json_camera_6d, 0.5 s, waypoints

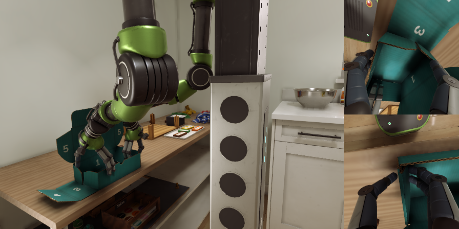R -173 200 972, -2 99 11, -55 8 -83, 21, tips 0 -18 144, 12 21 146, -12 21 146. L -295 200 810, -4 93 37, -98 -11 18, 123, tips 0 71 144, 12 -66 147, -12 -71 145. Base. Camera 407, -3 -98 -18
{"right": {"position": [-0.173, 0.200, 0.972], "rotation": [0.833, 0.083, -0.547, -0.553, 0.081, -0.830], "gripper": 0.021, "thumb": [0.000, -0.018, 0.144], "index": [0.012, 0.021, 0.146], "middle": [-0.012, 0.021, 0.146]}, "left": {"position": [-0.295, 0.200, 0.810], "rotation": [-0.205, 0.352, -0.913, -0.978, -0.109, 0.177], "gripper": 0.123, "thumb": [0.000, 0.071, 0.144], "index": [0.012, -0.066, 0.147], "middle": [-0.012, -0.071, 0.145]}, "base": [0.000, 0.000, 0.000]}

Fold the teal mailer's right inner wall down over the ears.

{"right": {"position": [-0.168, 0.204, 0.978], "rotation": [0.830, 0.084, -0.552, -0.541, -0.126, -0.832], "gripper": 0.002, "thumb": [0.000, -0.012, 0.142], "index": [0.012, 0.013, 0.144], "middle": [-0.012, 0.012, 0.144]}, "left": {"position": [-0.294, 0.204, 0.810], "rotation": [-0.199, 0.351, -0.915, -0.980, -0.084, 0.180], "gripper": 0.108, "thumb": [0.000, 0.067, 0.146], "index": [0.012, -0.066, 0.147], "middle": [-0.012, -0.067, 0.147]}, "base": [0.000, 0.000, 0.000]}
